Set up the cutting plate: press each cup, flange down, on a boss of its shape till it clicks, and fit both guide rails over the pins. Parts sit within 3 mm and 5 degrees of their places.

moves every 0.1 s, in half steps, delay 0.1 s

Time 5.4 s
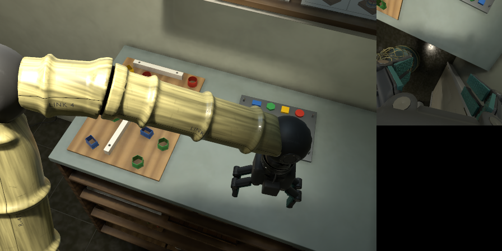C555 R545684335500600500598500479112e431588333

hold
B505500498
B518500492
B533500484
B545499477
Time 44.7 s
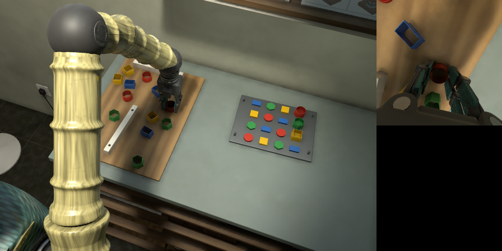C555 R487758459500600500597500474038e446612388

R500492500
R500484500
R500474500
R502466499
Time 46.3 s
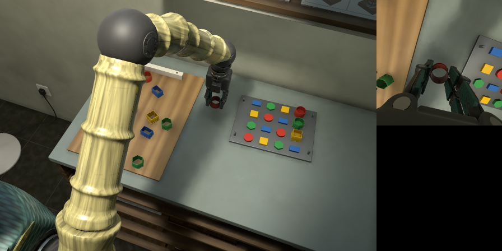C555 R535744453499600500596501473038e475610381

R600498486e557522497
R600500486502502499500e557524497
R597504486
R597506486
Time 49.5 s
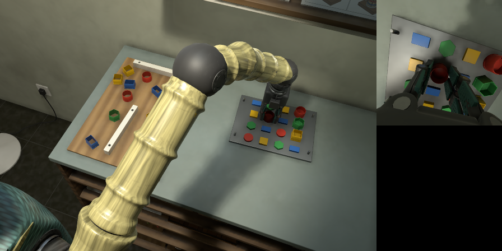C555 R581758447500600500596500471037e507630381

hold
hold
R497492502500500500510
hold
hold
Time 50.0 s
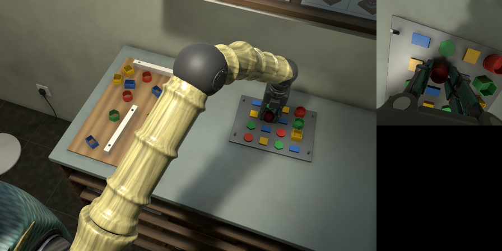C555 R580757447501600500596499471048e507629381

R499500498
R501498497
R500492500e496498501
R498480501e493494500
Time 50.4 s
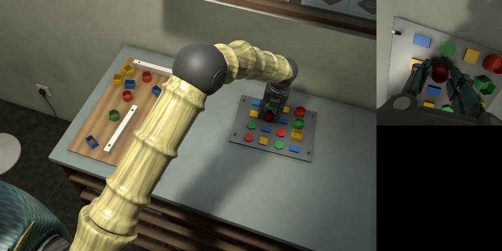C555 R581757447500600500596500471047e507629381

R497472499e492488496
R492466498500502500500e488480494
R479464498500504500500e478472493
R459466497500506500500e465466495
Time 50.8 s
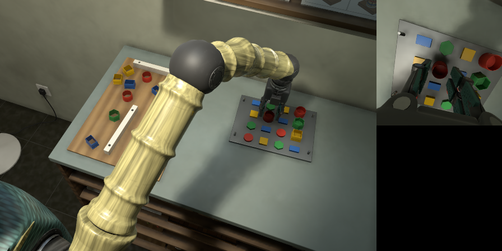C555 R579751447500600500595500470047e504625380

R438474495500510500500e453462499
R419482493500514500500e441460502
R405488493500516500500
R397492491498516501500
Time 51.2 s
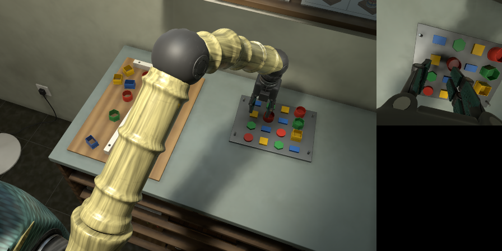C555 R565746446500600500593500462047e491616379

R395492493498516501500
R397494491498518501500
R397496491498518501500
R396498490498516501500e416474502
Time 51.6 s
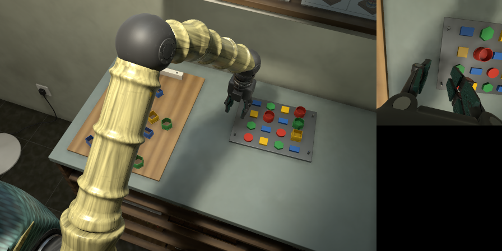C555 R543745444500600500587500450047e474608379

R396496490500516500500e415476501
R394496491500518500500e417478497
R395498493499518503500e419482495
R397504491499518503500
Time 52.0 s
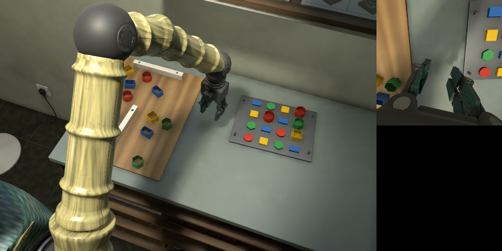C555 R520744442501600500580499440047e455604379

R397506491498516501500
R401508491500516500500e437488490
R412510493500514500500e469484483
R428514494499512503500e495486482
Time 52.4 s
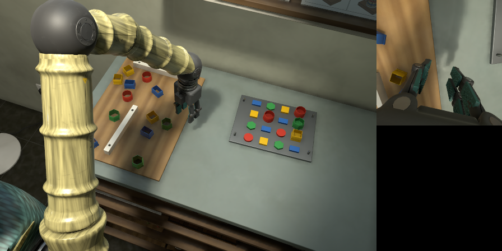C555 R498746440501600500571500430047e441601377

R441514495499510503500e495490489
R453514496500508500500e494494495
R462510497500506500500e505494494
R474506498e513496494
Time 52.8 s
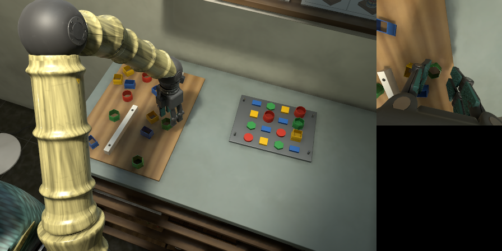C555 R486749439501600500566499425047e440599375

hold
hold
hold
R497512499500502500500
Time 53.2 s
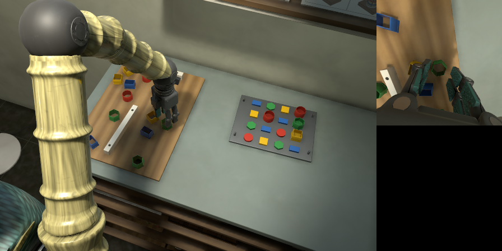C555 R484749439500600500566500425047e441599374

R499526498500504500500
R500534500
R498532501
R498524501
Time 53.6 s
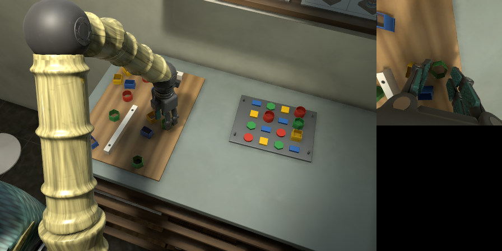C555 R484755439500600500564500423047e443602378

R500516500
hold
R499502498
R499500498500500500488
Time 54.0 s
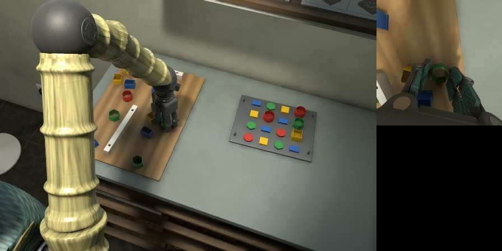C555 R484758439500600500564500423047e444603379

hold
hold
hold
R500498500
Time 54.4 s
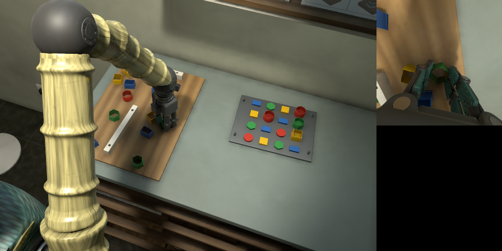C555 R484758439500600500564500423037e444603379

R500492500
R500486500
R500474500
R502464499
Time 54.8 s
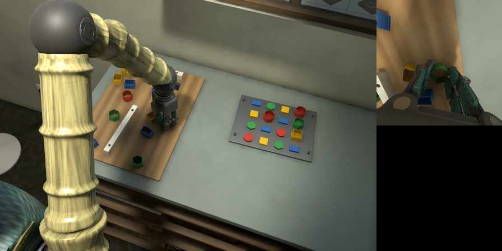C555 R484755439500600500564500423037e443601378

R515460497500498500500
R531462493500494500500
R552472488500492500500
R572480484500488500500
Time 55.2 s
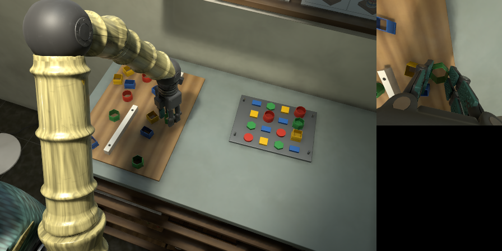C555 R490747437500600500567500426037e446598373

R590488482500486500500
R604492479500484500500
R609494475500482500500
R609494475500482500500
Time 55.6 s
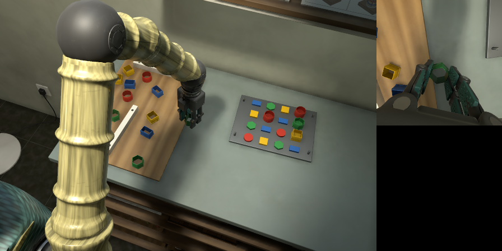C555 R512745433500600500576500435037e464597369

R609494475500482500500e578508482
R608496476499482498500e575512482
R608498476501482497500e577512478
R609498475502482499500e579514477
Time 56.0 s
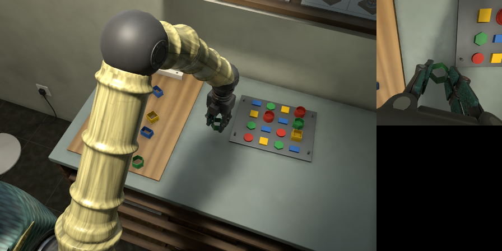C555 R536745427500600500584500446037e482599364

R609496475500482500500e576518476
R611498477499482498500e576522476
R609504478501482497500e576524476
R606508477501484497500
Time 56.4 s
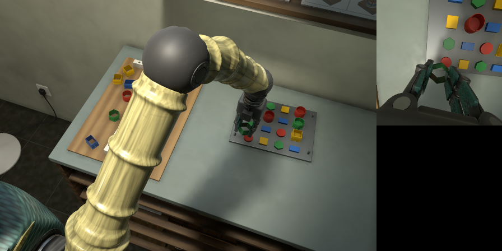C555 R560745422499600500591500458037e500604359

R596510477500484500500
R584510481500486500500
R570512485501490497500
R555514488501492497500
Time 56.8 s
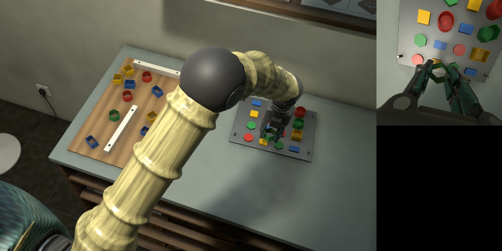C555 R579747417499600500594501467037e513610355

R540512491502492499500
R530506494502494499500
R517502496
hold
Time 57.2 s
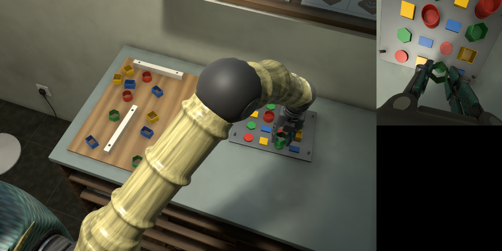C555 R586749416499600500596501471037e519613353

R496498501499500498500
hold
R500502500
R499512498
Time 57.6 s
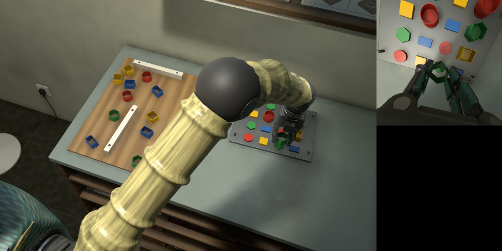C555 R586749416500600500596500471037e518613353

R496522498500500500490
R496524498500500500490
R497522499500500500490
R500518500
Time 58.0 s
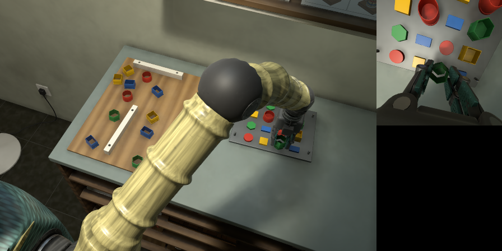C555 R585755416500600500596500471037e520616355

R500512500
R498508501
R497510499
R497514499
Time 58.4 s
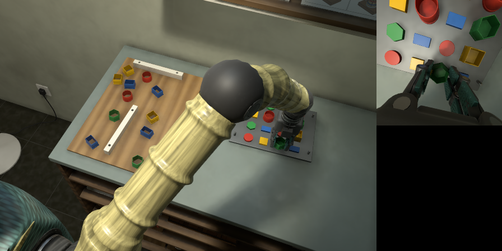C555 R586757416500600500596500471037e521617356

R498520501
R498526501
R498534501
R500536500
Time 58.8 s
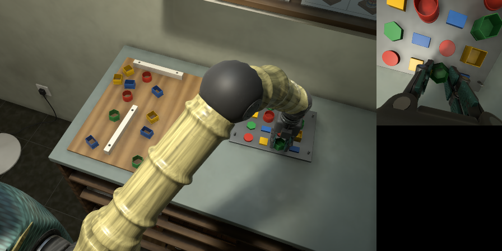C555 R586758416501600500596499471037e521618356

R497532499
R497514499
R497496499
R497492499
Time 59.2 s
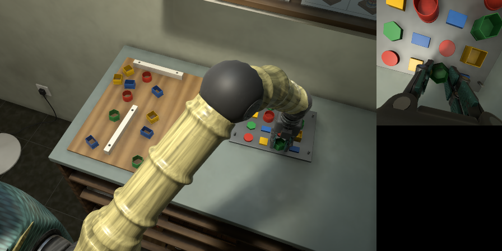C555 R586758416501600500596499471037e521617356

hold
hold
R498492501501500502510
R498492501501500502509
R497492499498500501500
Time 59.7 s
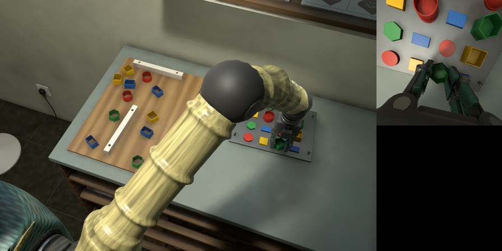C555 R586758416500600501596500471046e521617355

hold
R498498501
R500492500
R499482498
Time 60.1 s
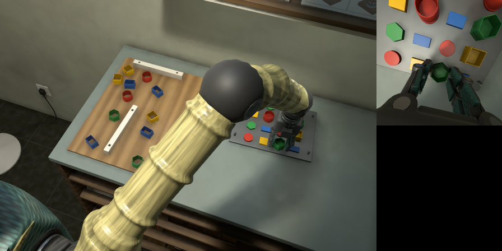C555 R586757416500600500596500471046e521617355

R497470499
R490464502
R477464506500504500500
R461470510500506500500
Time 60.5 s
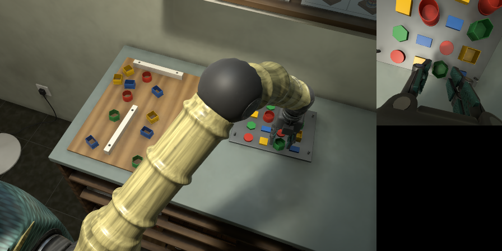C555 R584751416500600500596500471046e517613354

R441476514500508500500
R423482519500512500500
R408488525500514500500
R399492526500516500500
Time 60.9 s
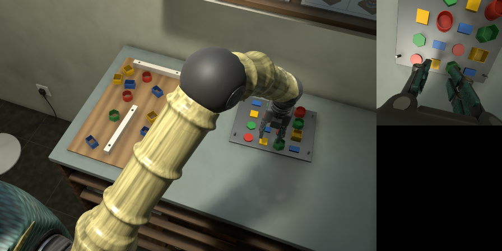C555 R571746419500600500593500463046e506606357

R399494526498516501500
R399496526498516501500
R397496527500516500500
R399496526501514502500
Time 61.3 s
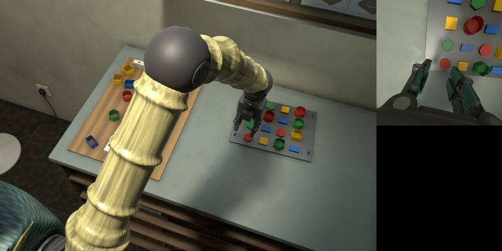C555 R549745425500600500588499452046e490601363

R398496525501514502500
R398498525498516501500e421488526
R397498527498516501500e418492525
R398498529500516500500e422492520
